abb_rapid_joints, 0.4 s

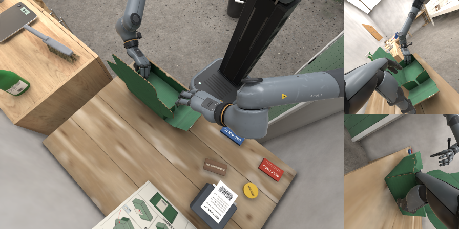R joints 43 51 -59 82 113 -35 -105, 619 -138 24, 53 20 -83, -22 97 9, 5, tips 17 40 122, 25 61 123, 6 61 124, -14 61 121. L joints 47 67 -46 94 119 -59 -58, 580 194 193, 4 -20 -98, -18 96 -20, 96, tips 17 13 122, 29 -106 123, 6 -107 124, -18 -107 121. Torso joints 711. Base. Camera 783 318 754, -20 -27 -94, -76 65 -2
T_ROB_R: MoveAbsJ [42.5,50.9,-59.5,82.2,112.9,-35.2,-105.2], vmax, fine, tool0;
T_ROB_R: g_MoveTo 4.7;
T_ROB_R: Set_thumb [16.6,39.9,121.7];
T_ROB_R: Set_index [24.8,61.2,123.1];
T_ROB_R: Set_middle [5.6,61.0,123.8];
T_ROB_R: Set_ring [-13.9,61.3,120.9];
T_ROB_L: MoveAbsJ [47.1,67.1,-46.3,93.8,118.8,-59.3,-58.3], vmax, fine, tool0;
T_ROB_L: g_MoveTo 96.0;
T_ROB_L: Set_thumb [17.0,13.4,121.7];
T_ROB_L: Set_index [29.1,-106.2,123.0];
T_ROB_L: Set_middle [5.6,-107.1,124.2];
T_ROB_L: Set_ring [-17.9,-106.6,121.1];
Set_torso [710.7];
Set_base [0.0,0.0,0.0];

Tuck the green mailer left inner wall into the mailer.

T_ROB_R: MoveAbsJ [41.4,48.6,-58.9,79.0,113.2,-35.1,-109.0], vmax, fine, tool0;
T_ROB_R: g_MoveTo 0.5;
T_ROB_R: Set_thumb [18.3,50.7,117.9];
T_ROB_R: Set_index [24.8,58.2,122.2];
T_ROB_R: Set_middle [5.6,57.7,122.7];
T_ROB_R: Set_ring [-13.8,59.7,120.5];
T_ROB_L: MoveAbsJ [40.2,68.5,-41.4,91.6,124.4,-59.2,-69.3], vmax, fine, tool0;
T_ROB_L: g_MoveTo 76.6;
T_ROB_L: Set_thumb [17.1,1.2,123.3];
T_ROB_L: Set_index [27.1,-87.6,124.6];
T_ROB_L: Set_middle [5.6,-92.1,124.3];
T_ROB_L: Set_ring [-16.8,-93.2,121.2];
Set_torso [709.6];
